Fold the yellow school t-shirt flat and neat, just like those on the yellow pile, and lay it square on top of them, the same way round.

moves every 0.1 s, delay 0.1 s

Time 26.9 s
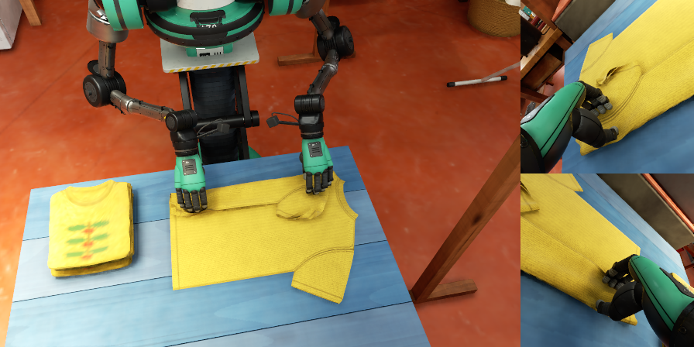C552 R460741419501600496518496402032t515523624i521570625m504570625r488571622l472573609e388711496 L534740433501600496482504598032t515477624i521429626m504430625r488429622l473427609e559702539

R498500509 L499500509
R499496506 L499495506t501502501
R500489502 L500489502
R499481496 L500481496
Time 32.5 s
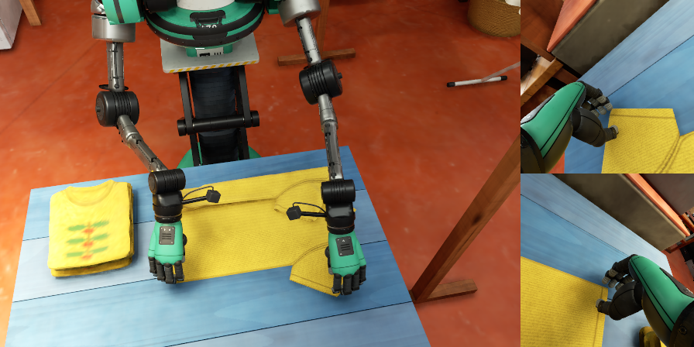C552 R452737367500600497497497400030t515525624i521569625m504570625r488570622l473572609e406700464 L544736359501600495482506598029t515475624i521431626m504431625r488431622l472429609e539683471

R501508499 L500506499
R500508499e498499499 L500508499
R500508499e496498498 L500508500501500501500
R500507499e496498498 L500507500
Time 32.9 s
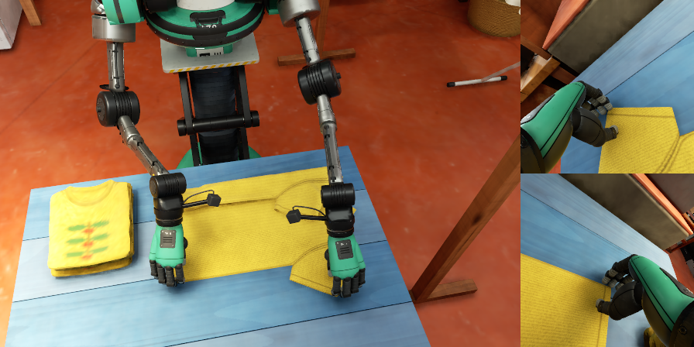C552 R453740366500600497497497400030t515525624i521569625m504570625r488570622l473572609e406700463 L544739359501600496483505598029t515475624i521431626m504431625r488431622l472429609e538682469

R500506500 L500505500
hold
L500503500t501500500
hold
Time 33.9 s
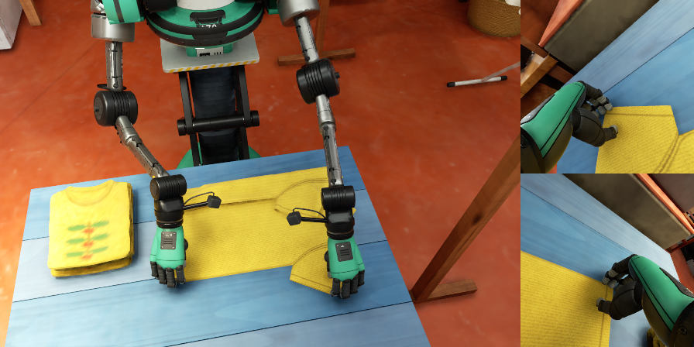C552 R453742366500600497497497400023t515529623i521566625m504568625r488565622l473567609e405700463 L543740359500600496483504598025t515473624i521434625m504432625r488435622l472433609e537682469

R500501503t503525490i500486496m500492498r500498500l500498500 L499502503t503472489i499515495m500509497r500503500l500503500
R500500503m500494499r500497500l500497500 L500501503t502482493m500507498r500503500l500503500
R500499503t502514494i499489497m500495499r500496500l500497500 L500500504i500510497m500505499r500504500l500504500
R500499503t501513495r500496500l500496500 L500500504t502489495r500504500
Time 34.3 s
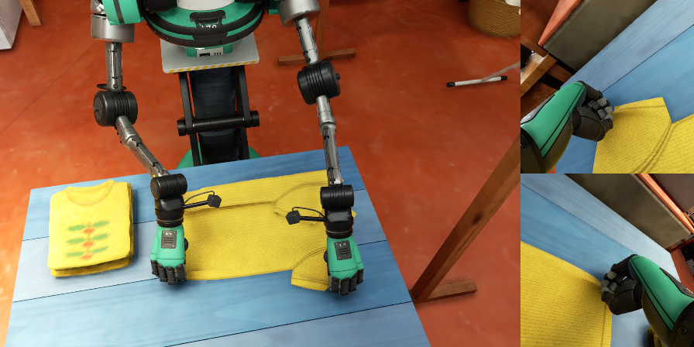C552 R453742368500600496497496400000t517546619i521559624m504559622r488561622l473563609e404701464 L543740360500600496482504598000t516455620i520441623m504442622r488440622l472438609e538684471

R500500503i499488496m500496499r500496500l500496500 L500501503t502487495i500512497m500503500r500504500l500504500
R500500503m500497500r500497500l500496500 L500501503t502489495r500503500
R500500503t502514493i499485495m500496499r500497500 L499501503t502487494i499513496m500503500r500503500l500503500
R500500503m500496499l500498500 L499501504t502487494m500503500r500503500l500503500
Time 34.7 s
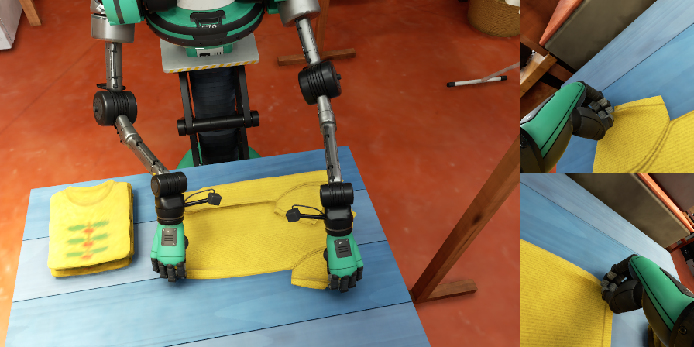C552 R453742369500600496497496400000t516547619i521559624m504558623r488558622l472559609e404701465 L543740361500600496482504598000t516455620i521441624m504445623r488443622l472441609e539685472

R500500503t502516492i499484495m501495499r500498500 Lt502483492i499515495m500504499
R500500503t503518491i499483494l500498500 L500502503l500502500
Rm501495499r500498500 L500502503t502484493r500502500l500502500
R500501501t502517492l500498500 Lt502485494i500515495
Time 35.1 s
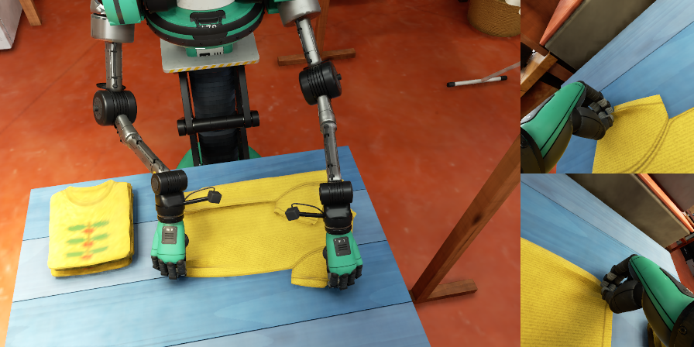C552 R453742370500600496497496400000t516546620i521559625m505556623r488555622l472557609e404702466 L543740362500600496482504598000t516454620i520441625m504447622r488446622l472444609e540686473

Rt502515493i500485494r500498500l500498500 L500502501t502488495i500514495m500501500
Rt502513495i500486495 Lt502490496i500513496r500501500l500501500
Rt503519491i499482493m500494498 Lt503481490i499518493m501503499r500501500l500501500
Rt503520490r500499500 Lt503478489i498519493m501504499
Rt503521489i499481492m500493497r500499500l500499500 Lt503478488i498519492r500501500l501501500
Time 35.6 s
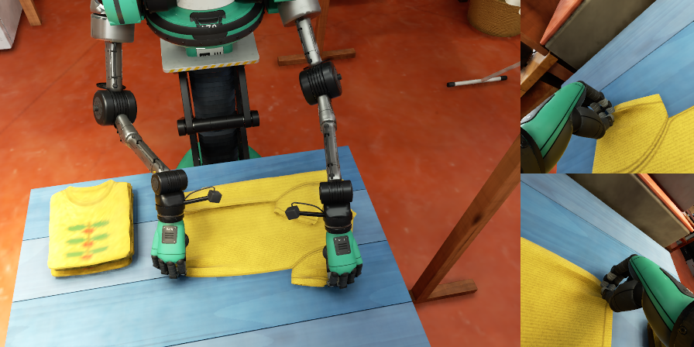C552 R453742370500600496497496400000t515547621i520559625m505556624r488553622l472555609e404702466 L543740363500600496482504598000t516454621i522442625m505449622r488448622l472446609e540687473

Ri500480492 Lt503478488i497520492
Rr500499500 Lt503477488m500503499r500501500l500501500
Rm500493497
Rl500499500 Li501521492r500501500l500501500
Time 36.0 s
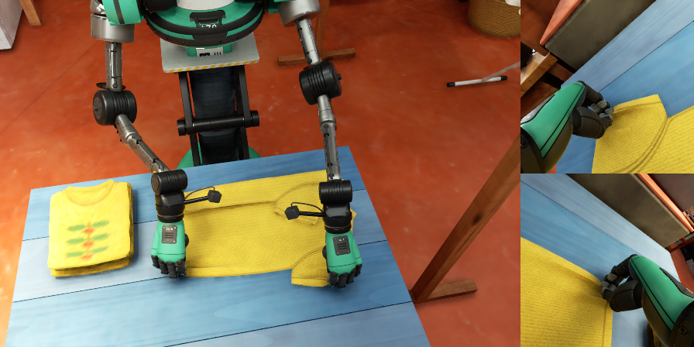C552 R453742370500600496497496400000t515547621i520559626m504556624r488552622l472554609e403702466 L543740363500600496483504598000t514454621i518442626m505450622r488449622l472447609e540687473

Ll500501500
R500501500i500480492m500493497 Li500522491m500504498r500501500
Lr500502500l500502500
Rt504522488r500499500 Lt503487492i496508496
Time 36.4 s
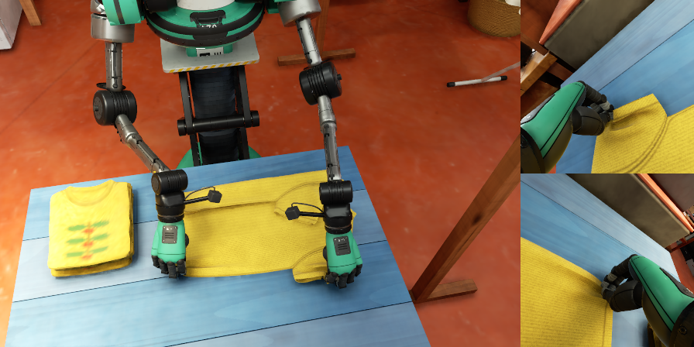C552 R453742370500600496497496400000t515547621i520559626m504555624r488552622l472553609e404702466 L543741363500600496482504598000t516444617i523454622m504449623r488450622l472448609e540687473

Rm501493497 Lt503488493
Ri500479492 Li497508496m501506498
Li499510495
L500500500
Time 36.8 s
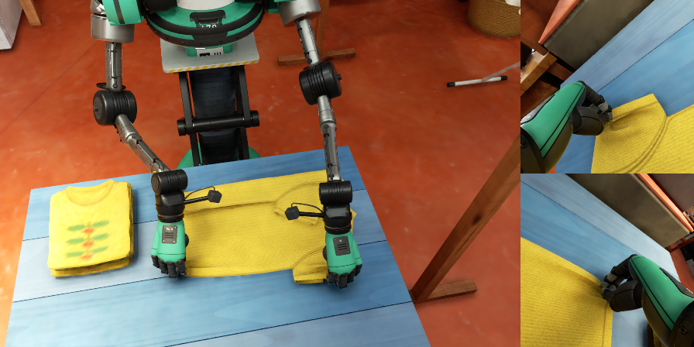C552 R453742370500600496497496400000t515546621i521557626m504555624r488551622l472553609e403702466 L543740363500600496482504598000t513443617i520454622m503448624r488451622l472450609e540687473

R500500500t504523488m501492497r500499500l500499500 L500497501
R500498501499499500500 L500492502499500499500
R500495502498498500500 L500486503
R500493503498498500500t504524487i498480491m500492496 L499483505498500500500
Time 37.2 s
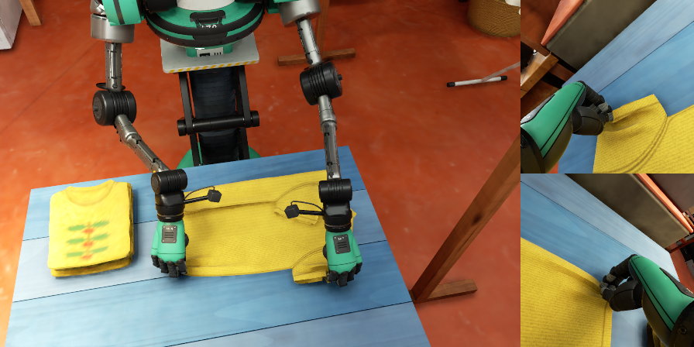C552 R453741370500600495498495400000t515547621i522557626m505554625r488550622l472552609e403702466 L543738363501600495482505598000t513443617i520454622m503448624r488451622l472450609e541688475

R500492503498498500500r500499500l500499500 L498481507497500500500
R500492504497497500500 L498480509497500500500
R499492505497497500500 L498481511497500499500e512507513
R498492505497498500500 L498482512497500500500
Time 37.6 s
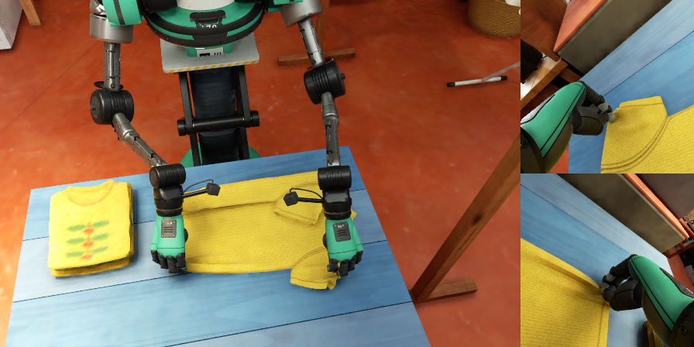C552 R452738372500600491502491400000t515548621i522556626m504554625r488549622l472551609e400703468 L542730367502600491482509598000t513443617i520454622m503448624r488452622l472450609e545691480

R498493505497498500500 L498484513498500500500
R498495505497498500500 L498486511498500500500t505490495i499508497r500498500l500498500
L498491507t503497498i501504500m501504498
R499498501m501492496 Lt502504501i502500502m501502499l500498500
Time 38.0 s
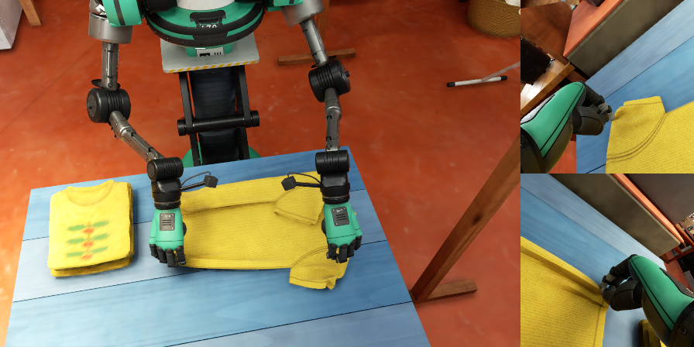C552 R452736373500599488504488401000t515548621i522556626m504554625r488549622l472551609e398704470 L541724371502599488482512598000t513443617i520454622m503448624r488450622l472448609e548693484

Lt501512503i503495503m501500500
Lt499513504i501496502m500498501
R500500500 Li501496501
Lt498511504
Lt498511503i502495501
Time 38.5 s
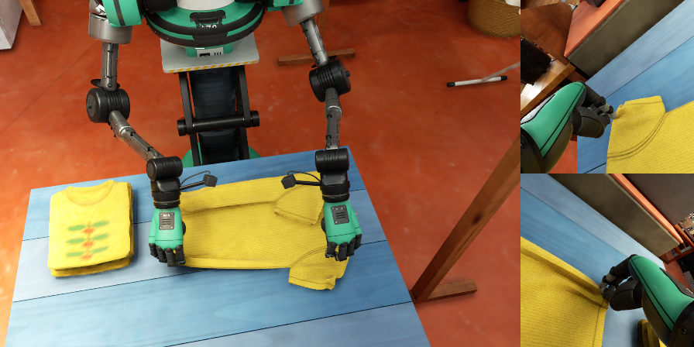C552 R452736373500599488504488401000t515548621i522556626m504554625r488549622l472551609e398704470 L541724371502599488482512598000t514447617i523452624m503449624r488450622l472447609e548693484

L499501498500501500500t497513503i502494502r500498500l500499500
L498503496501502500500t497516504i503491503m499495502r500495500l500496500
L497504494501503500500t497519504i503487504m499491502r500493500l500493500
L497504494501503500500t497516503i504487504r500493500l500493500
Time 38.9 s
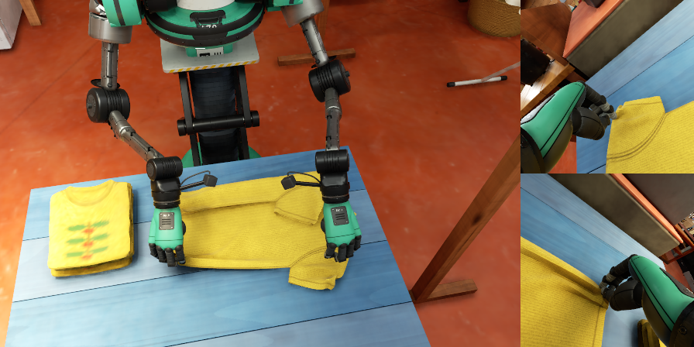C552 R452736373500599488504488401000t515548621i522556626m504554625r488549622l472551609e398704470 L541725370502599489484511598000t514448615i523453624m503450624r488448622l472446609e548693483

L497506495501503500500t498516503i500490503m501490501r500492500l500493500
L497506495502502500500t500506502i498497501m501496500r500496500
L497506495502502500500t501508503i498494500m501493500r500493500l500493500
L498506495501503500500t502501502i498499499m500499500r500498500l500497500
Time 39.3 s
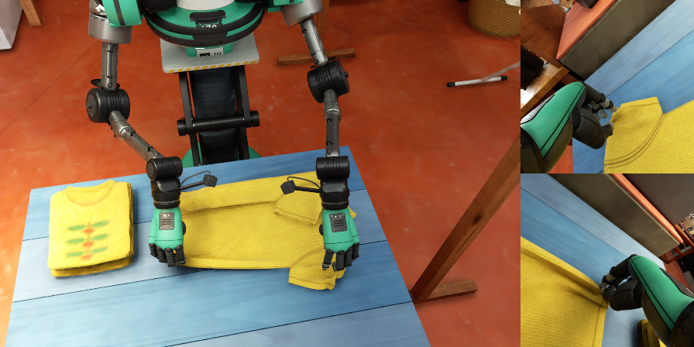C552 R452736373500599488504488401000t515548621i522556626m504554625r488549622l472551609e398704470 L540727368501600491487509599015t511468620i526437629m503438626r488439622l472438609e546691481

L498507496501503500500t502505502i498497498m500494500r500494500l500493500
L498507496501503500500t502499501i498498498m500501500r499500500l500499500
L498507496501503500500t501505501i498497497m500495500r500495500l500495500
L498507497501503500500t501500501i499497499m501500500r500499500l500500499
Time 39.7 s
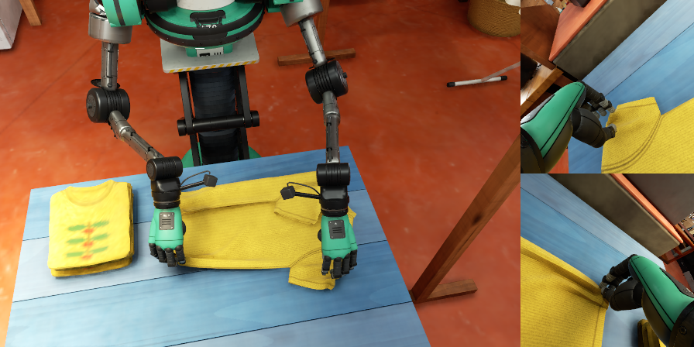C552 R452736373500599488504488401000t516548621i522556626m504554625r488549622l472551609e398704470 L539731366501600493492507599021t514472623i522436627m504435626r487434622l472432609e544689478

L498507497501503501500t501506501i500492500m500494500r500494500l500494500
L499508497501502501500t501507501i500490500m500493500r500493500l500493500
L499509498501502500500
L499509498501501500500i499496499
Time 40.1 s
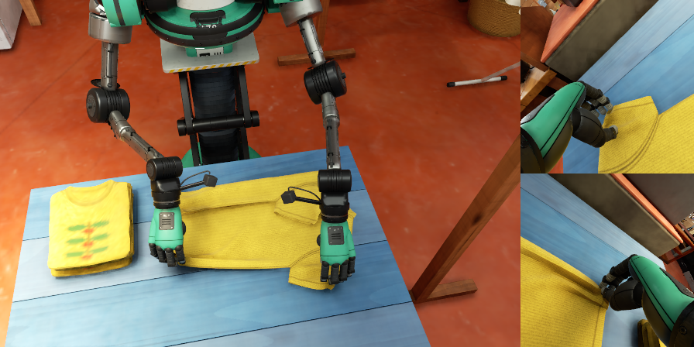C552 R452736373500599488504488401000t516548621i522556626m504554625r488549622l472551609e398704470 L538734365500600494495506600035t515478624i522428626m504428626r487428622l472425609e543688476

L499509498501500500500
L499509498
L499511499501500500500
L499512499
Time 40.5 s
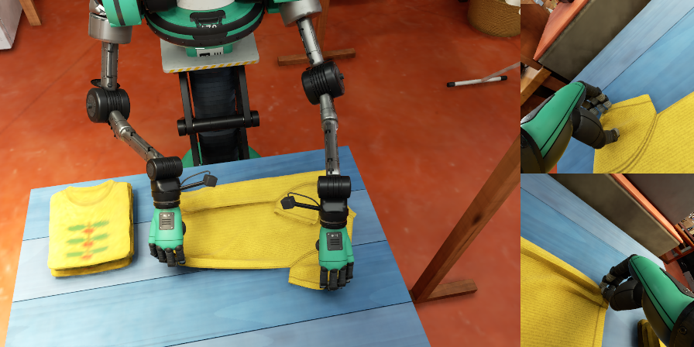C552 R452736373500599488504488401000t516548621i522556626m504554625r488549622l472551609e398704470 L538738364500600496496504600040t515480624i521425625m504426626r487425622l472424609e541687475

L499508499
hold
hold
hold
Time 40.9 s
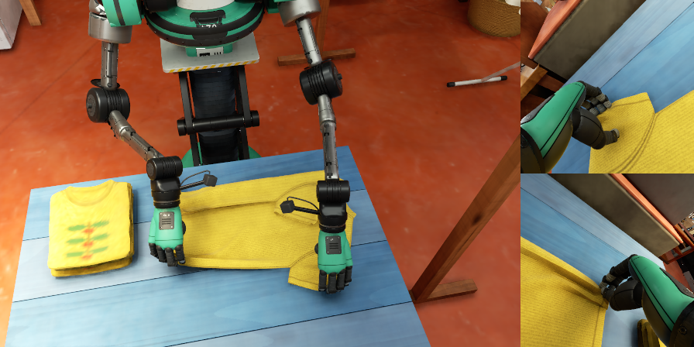C552 R452736373500599488504488401000t516548621i522556626m504554625r488549622l472551609e398704470 L537740363500600496496504600040t514481624i521425625m504426626r487425622l472424609e540687474

Lm500500499
Lt501497500i500501500m500502499r500502500l500501500
L500503502t501495500i500502500r500506500l500506500
L500503503t502489499i500505500m500503500
L501503504t502483497i500507499m500504500
L501503504t502483496i500508498m500505499r500503500l500502500
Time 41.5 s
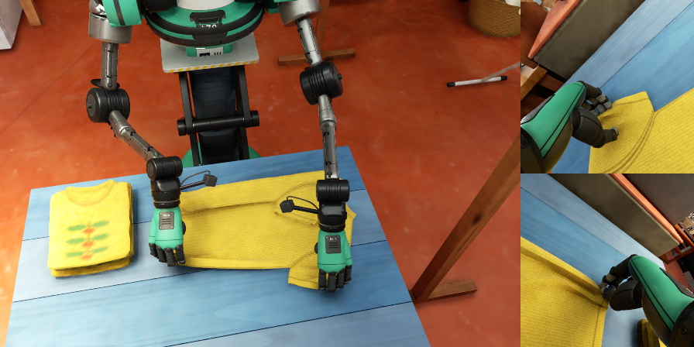C552 R452736373500599488504488401000t516548621i522556626m504554625r488549622l472551609e398704470 L537740364500600496496504600032t515476624i521429625m504428625r488431622l472429609e541687474

L500502504t501487496i500508498m500506499r500503500l500503500
L500501504t501492498i500506499m500505499r500504500l500504500
L500501504i500504500l500504500
L500501504t500497500i500503500m500503500r500503500l500503500
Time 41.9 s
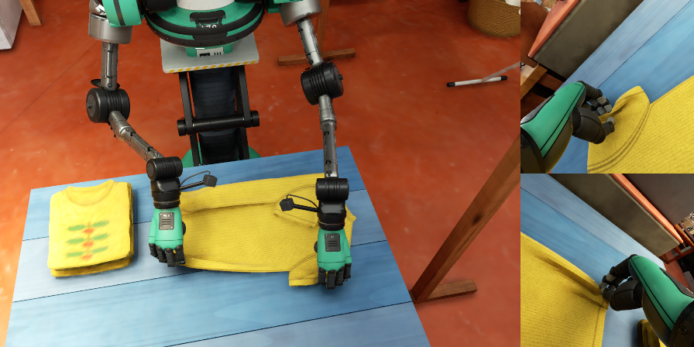C552 R452736373500599488504488401000t516548621i522556626m504554625r488549622l472551609e398704470 L537740366500600496496504600008t516460620i521438623m504435624r488435622l472433609e542689476

L500501504t500497500i500503500m500503500r500503500l500503500
L500501504t500497499i500503499m500503500r500503500l500503500
L501501504t500496499i500504499m500503500r500503500l500503500
L501501504m500503500r500503500l500503500
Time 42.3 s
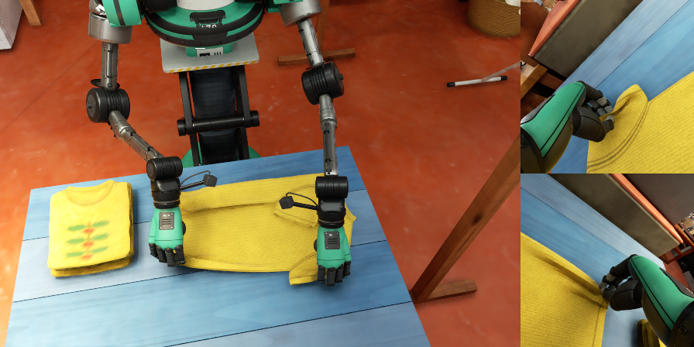C552 R452736373500599488504488401000t516548621i522556626m504554625r488549622l472551609e398704470 L537740367500600496496504600004t516458620i521440623m504438624r488438622l472436609e542690477

L500500504
L500500504t500496499i500504500m500502500r500502500
L500501504l501501500
L500501503m500502500r500502500l501502500
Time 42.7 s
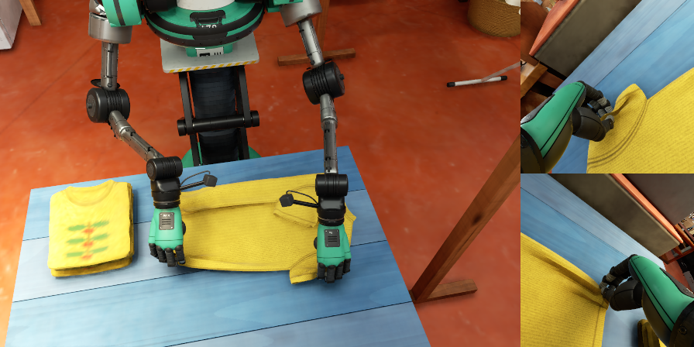C552 R452736373500599488504488401000t516548621i522556626m504554625r488549622l472551609e398704470 L537740368500600496496504600002t516457620i521441624m504440624r488441622l472439609e543691479

L500501502t500495499i500505499m500503500r500502500
Ll500502500
Lt500494498i499506498r500502500l500502500
Lt500493498m501503499r500502500
L500501501l500502500
Li500506498
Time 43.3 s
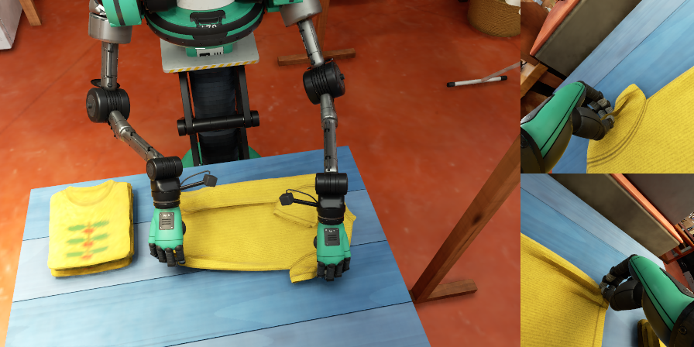C552 R452736373500599488504488401000t516548621i522556626m504554625r488549622l472551609e398704470 L537740369500600496496504600000t516456621i520441624m504442624r488444622l473442609e543692479

Li500507498m500503499r500501500
Lt501493497
hold
Lm500503499r500501500
hold
Ll500501500
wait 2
L500498501
L500494501
L500490502499499500500i500508498m500503499
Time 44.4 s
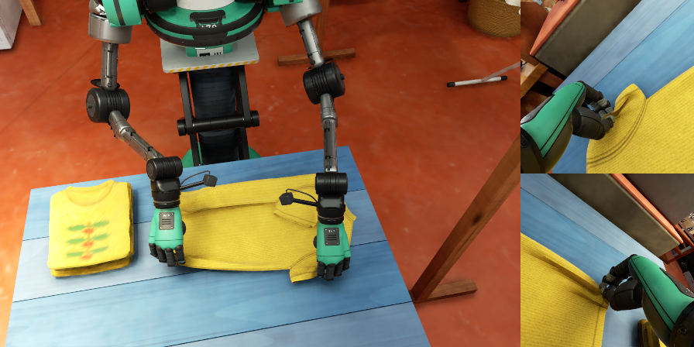C552 R452736373500599488504488401000t516548621i522556626m504554625r488549622l472551609e398704470 L537740369500600496496504600000t516456621i521441625m504443624r488445622l473444609e544692480

R500499500499500500500 L500487503t501492497
R500499501499499500500 L499486504498499500500
R500499501 L499485505m500503499r500501500
R499499501 L499485506l500501500
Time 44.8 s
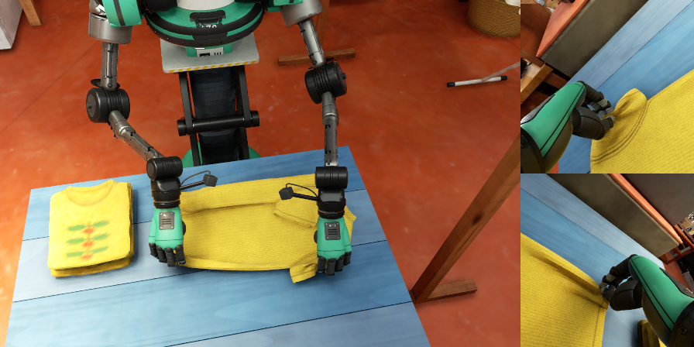C552 R452735373501599487504487401000t516548621i522556626m504554625r488549622l472551609e397704470 L537736370500600495495505600000t516457622i521442625m504443624r488446622l473444609e545693481

R499498501499500500500 L499484507499500500500
R499498502499499500500 L498483509497499500500t501491497
R500498502499499500500 L497481513497498499500i499508497
R500498503498499500500 L497480517496498499500m500503499
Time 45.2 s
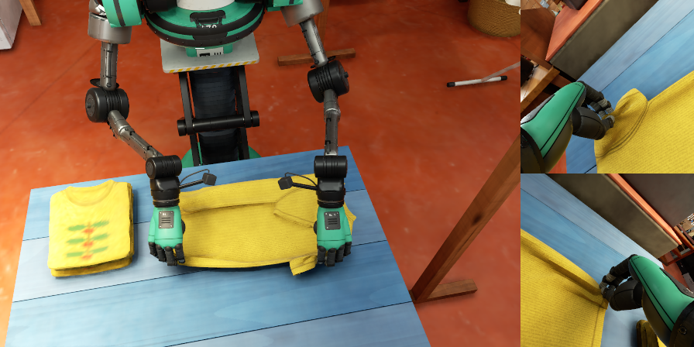C552 R451735374501599486505486401000t516548621i522556626m504554625r488549622l472551609e397704471 L537729373500600492494508600000t516457622i521442625m504444624r488446622l473445609e547694484

R499498504498499500500 L497481520496498500500r500501500
R498498505498498500500 L496485522496498500500
R498496506497498499500 L496488523496498500500t501491496
R498497508497498499500 L495491525496498500500e511507523
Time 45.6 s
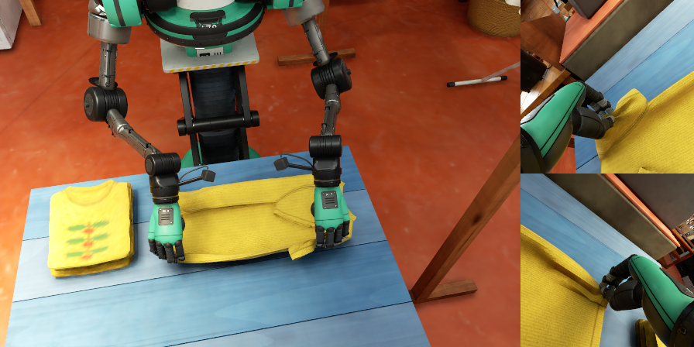C552 R451734375501599484507484402000t516548621i522556626m504554625r488549622l472551609e395704472 L535722380501599486491514599000t516457622i521442625m504444624r488447622l473445609e551698492

R498497509497498500500 L495492527496498500500e510507525
R497498509497498500500 L495495528496498499500
R498499509497498500500 L495498528496498499500
R498501510497498499500 L495504529496498500500
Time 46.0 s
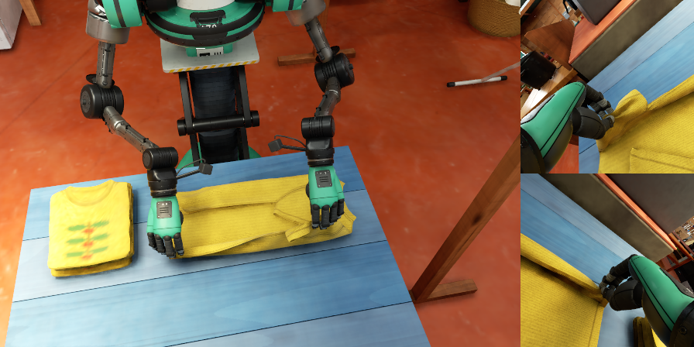C552 R450733378502598479510479403000t516548621i522556626m504554625r488549622l472551609e391706477 L533719392503598479488521597000t516457622i521442625m504444624r488447622l473445609e554702505

R497502511497498500500 L495507529496498500500
R496502512496498500500 L495510528496498500500
R497501511496497499500 L495511526496498499500
R497503511497497499500 L495513524497498499500
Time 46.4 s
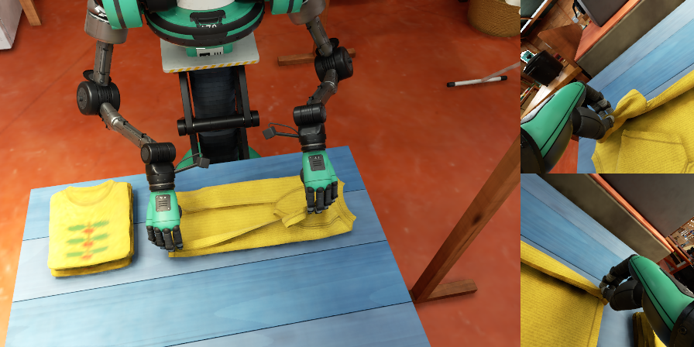C552 R449733382503597475513475404000t516548621i522556626m504554625r488549622l472551609e388706480 L531721402504596474485526595000t516457622i521442625m504444624r488447622l473445609e555704515

R498502510497498499500 L496514522497499499500
R498502509497499500500 L496515520497499500500
R498503507498499500500 L497515518498499500500
R498503506498499500500 L497513515498499500500
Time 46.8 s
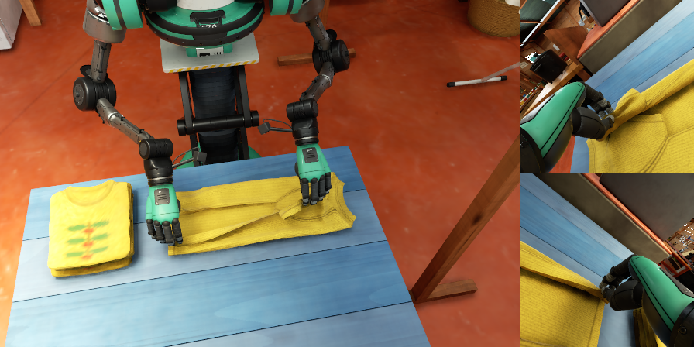C552 R448735386505595470516470406000t516548621i522556626m504554625r488549622l472551609e384707486 L529727412505595469483531593000t516456622i521442625m504444624r488447622l473445609e554706529

R499503506498499499500 L498511511
R499503505498500500500 L498510509499500499500
R499503504498500500500 L499509508
R499502504 L499508507499500500500
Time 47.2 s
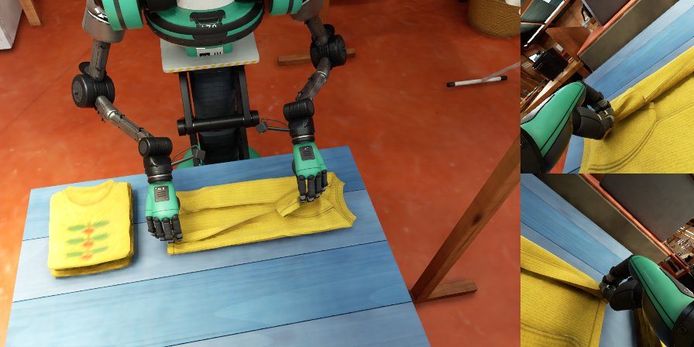C552 R448736388505595468516468407000t516548621i522556626m504554625r488549622l472551609e382707488 L529731416506594467483533593000t516456622i521442625m504444624r488447622l473445609e553706533

R499502504499500499500 L499507505
hold
R500500500499500500500
L500500500
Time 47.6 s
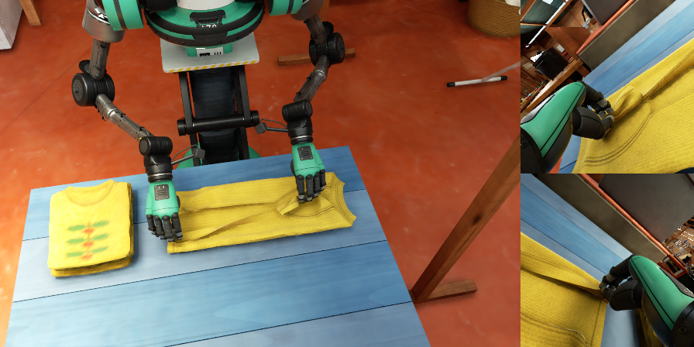C552 R447737389506594467516466407000t516548621i522556626m504554625r488549622l472551609e382708490 L528734418506594466483534592000t516456622i521442625m504444624r488447622l473445609e553707536

R500500500
hold
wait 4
R500500499501500500500 L500499499501500500500
R500499498502500500500t503517491i498484493m500494497r500502500l500501500 L501499498t501492497
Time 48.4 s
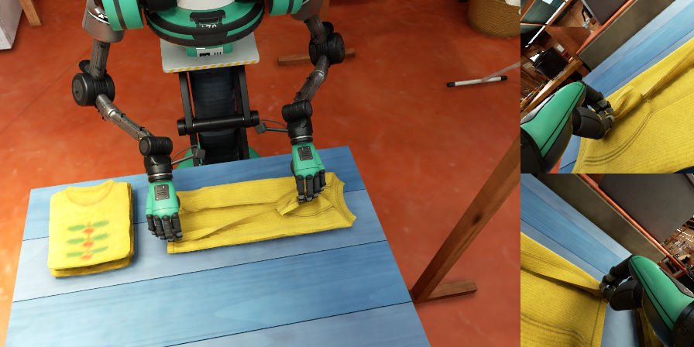C552 R447737389506594466516466407000t516548621i522556626m504554625r488549622l472551609e382708490 L528734418506594467483534592000t516456622i521442625m504444624r488447622l473445609e553707536

R500499497502499500500t501502499i498494497m500499499r499506500l500506500 L501499497502500500500t500496499i500506498m500502499r500498500l500499500
R500498497502499501500t500491503i498500499m500502500r500507500 L501499497502500500500t500504501i500501499m500498500r500494500l500494500
R500498497502500501500t499483504i498506500m500507501r500508500l500511500 L500498497502500501500t499511503i500497501m500495501r500493499l499492500
R500498497503500500500t500486504i499502500m500504501l500505500 L500497497502500501500i500497501r500493500l500494500
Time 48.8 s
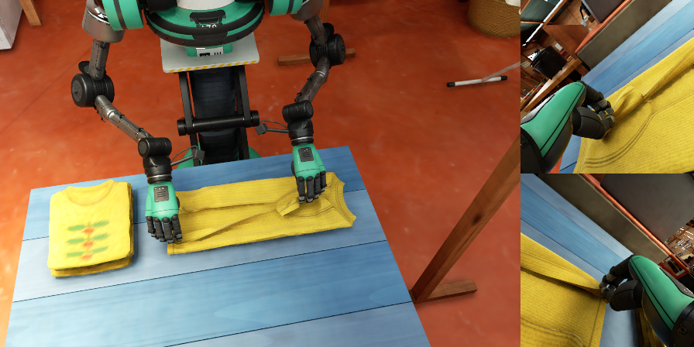C552 R447736388506595469517468407000t515546621i522557626m504556625r487554622l472556609e382707489 L529734417506595469483532593000t516458622i521442625m504444624r488445622l473443609e553707534

R501498497502500500500t500487501i500508500m500508500r500509500l501507500 L501497497503500500500t500511502i500493501m500493501r500492500l500493500
R501497497502500501500t500497500i500502500m500501500r500504500l501502500 L501497497503500500500t500504500i500498500m500498500r500497500l500498500e505498491
R501497497504500501500t500495500i500506500m500505500r500507500l500507500 L501497496504500501500t500505500i500495500m500495500r500495500l500495500
R501496496505500501500t500499500i500502500m500502500r500502500l500503500 L500496496505500501500t500501500i500499500m500499500r500499500l500499500
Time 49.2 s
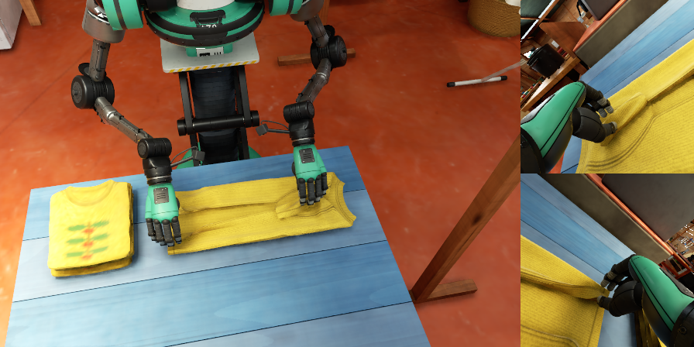C552 R448736387505596472517472406017t515530625i521562625m504562625r488563622l473564609e383707485 L529733416505596473483528594017t515469625i521437626m504437625r488437621l472435609e555706530

R502495496507500501500t500496500i500504500m500505500r500505500l500505500 L500495495506500501500t500504500i500496500m500496500r500496500l500496500
R503494496508500501500t500499500i500501500m500502500r500501500l500501500 L500495494507500501500t500502500i500499500m500499500r500498500l500498500
R502494496508500501500t500497500i500503500m500503500r500503500l500504500 L501494493508500501500t500503500i500497500m500497500r500496500l500496500
R502493496508500501500l500502500 L500493493508500501500r500498500l500498500
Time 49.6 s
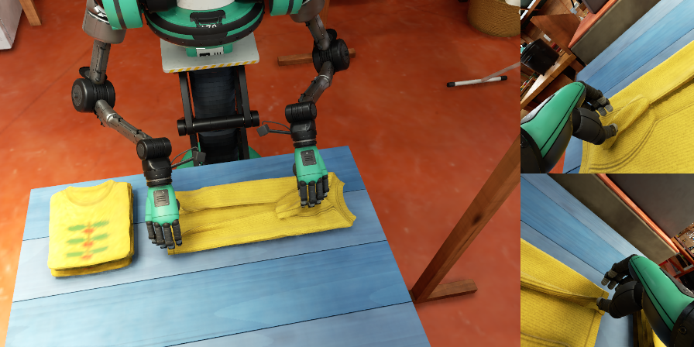C552 R448734386503598482517482403024t515527625i521566625m504566625r488567622l472568609e386705480 L529731414504598481482519597024t515473625i521434626m504434625r487433622l472432609e555706523

R502492495508500502500t500497500i500503500m500503500r500503500l500503500 L500492494508500502500t500503500i500497500m500497500r500497500l500497500
R502492495508500502500 L500492494508500502500
R502494497 L500494496r500499500
L500497498502500500500
